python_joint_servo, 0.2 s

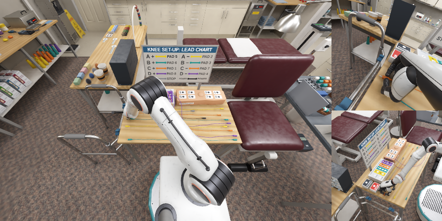R joints -44 53 97 58 -17 -8, 580 482 -3, -2 28 -96, 100 9 0, 0, tips 25 52 154, 26 79 156, 9 62 94, -14 58 84, -30 58 76. Torso joints 567. Base. Head 0 54. Camera 14 159 864, 58 0 -81, 0 -100 0
arm.servo_j([-0.764, 0.926, 1.693, 1.012, -0.295, -0.147])
arm.gripper.move(0.000)
arm.move_thumb(0.025, 0.052, 0.154)
arm.move_index(0.026, 0.079, 0.156)
arm.move_middle(0.009, 0.062, 0.094)
arm.move_ring(-0.014, 0.058, 0.084)
arm.move_little(-0.030, 0.058, 0.076)
torso.move(0.567)
base.move(0.000, 0.000, 0.000)
head.move(0.001, 0.951)

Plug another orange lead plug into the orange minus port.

arm.servo_j([-0.763, 0.889, 1.709, 1.075, -0.281, -0.221])
arm.move_thumb(0.027, 0.068, 0.147)
arm.move_index(0.029, 0.064, 0.148)
arm.move_middle(0.009, 0.063, 0.091)
arm.move_ring(-0.015, 0.060, 0.082)
arm.move_little(-0.030, 0.059, 0.074)
